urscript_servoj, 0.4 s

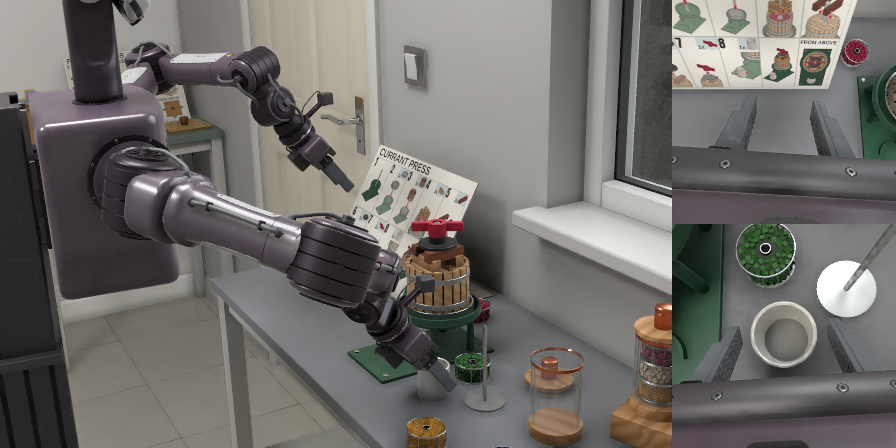R joints 78 55 -108 114 -34 -41 -60, 514 -168 41, 58 10 -81, 17 -98 0, 79. L joints 114 66 -102 128 -74 -20 -29, 514 241 265, 62 1 -79, 3 -100 0, 50. Torso joints 689. Base. Camera -62 -1411 769, 30 90 -32, 94 -34 -5
servoj([1.3583, 0.9630, -1.8861, 1.9936, -0.5950, -0.7102, -1.0465]) # right
rq_move(72) # right
servoj([1.9956, 1.1436, -1.7779, 2.2271, -1.2961, -0.3431, -0.4997]) # left
rq_move(140) # left
set_torso([0.689])
set_base([0.000, 0.000, 0.0000])

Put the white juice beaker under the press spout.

servoj([1.3589, 0.9639, -1.8857, 1.9926, -0.5961, -0.7079, -1.0467]) # right
rq_move(160) # right
set_base([0.000, 0.000, 0.0003])
